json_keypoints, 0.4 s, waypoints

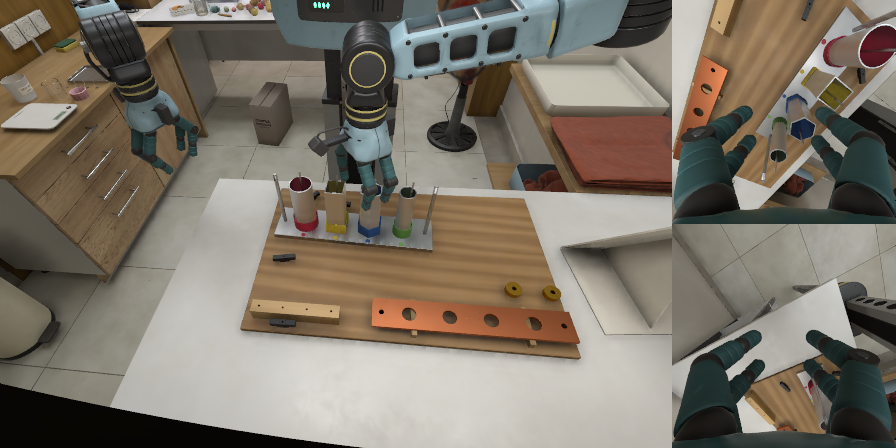R 336 -329 194, -1 0 -100, -91 41 1, 45, tips 19 -31 131, 19 31 131, -19 30 131, -19 -30 131. L 379 59 197, -1 0 -100, -82 -58 1, 65, tips 18 40 131, 19 -41 131, -19 -40 131, -19 40 131. Base. Camera 816 97 608, -63 -14 -76, -16 99 -4
{"right": {"points": [337.2, -328.2, 314.0, 366.1, -341.8, 193.8, 306.3, -315.3, 194.2], "thumb": [18.9, -30.8, 130.9], "index": [18.6, 30.7, 130.8], "middle": [-18.6, 30.4, 130.8], "ring": [-18.6, -30.4, 130.9]}, "left": {"points": [379.7, 59.0, 317.4, 343.8, 34.7, 197.7, 413.2, 83.5, 197.1], "thumb": [18.2, 40.3, 131.2], "index": [18.6, -40.7, 131.4], "middle": [-18.6, -40.3, 131.5], "ring": [-18.6, 39.9, 131.3]}, "base": [0.0, 0.0, 0.000]}

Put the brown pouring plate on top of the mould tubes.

{"right": {"points": [337.3, -328.1, 314.0, 366.0, -341.8, 193.8, 306.5, -315.4, 194.2], "thumb": [18.9, -31.4, 130.9], "index": [18.6, 30.4, 130.8], "middle": [-18.6, 31.4, 130.9], "ring": [-18.6, -30.8, 131.0]}, "left": {"points": [437.7, 142.9, 267.3, 398.0, 127.6, 147.2, 476.8, 160.1, 147.3], "thumb": [18.2, 40.5, 131.2], "index": [18.6, -41.2, 131.4], "middle": [-18.6, -40.7, 131.5], "ring": [-18.6, 40.4, 131.3]}, "base": [-0.1, 0.1, 0.000]}
